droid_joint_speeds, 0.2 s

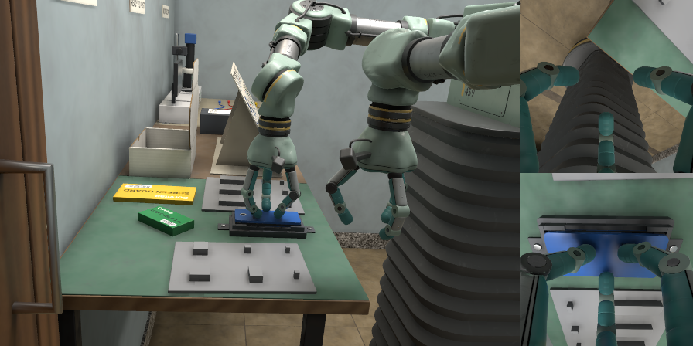R joints 95 6 -116 86 -104 77 -95, 494 15 905, 0 1 -100, 87 -49 0, 27, tips 0 -21 146, 19 11 146, -19 11 146. L joints 96 51 -104 134 -124 97 33, 358 216 967, 0 0 -100, 94 -34 0, 60, tips 0 38 140, 33 -19 140, -33 -19 140. Torso joints 408. Base. Camera 599 846 1235, -10 -95 -29, -99 8 7

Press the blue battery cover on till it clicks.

[0.10, 0.03, 0.04, 0.07, 0.05, 0.06, -0.01, 1.00, 0.000, 0.049, -0.023, -0.059, -0.033, -0.031, 0.058, -0.034, -0.034, 0.00, 0.00, 0.00, 0.01, 0.00, 0.01, 0.02, 0.58, 0.000, 0.000, 0.000, 0.000, 0.000, 0.000, 0.000, 0.000, 0.000, 0.000, 0.000, 0.000, 0.00]
